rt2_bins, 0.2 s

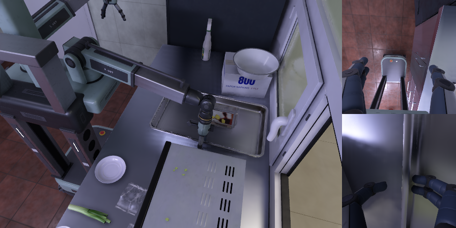R -82 -797 830, -24 0 -97, 97 0 -24, 47, tips 0 -32 129, 12 33 131, -12 32 131. L 553 -75 1099, 0 0 -100, 0 -100 0, 126, tips 0 75 145, 12 -74 147, -12 -74 147. Camera -733 -853 1776, 64 20 -74, 28 -96 -2

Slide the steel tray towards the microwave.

0 118 128 128 128 128 128 164 128 128 128 128 127 128 128 128 128 128 128 128 128 128 128 0 128 128 128 128 128 128 128 128 128
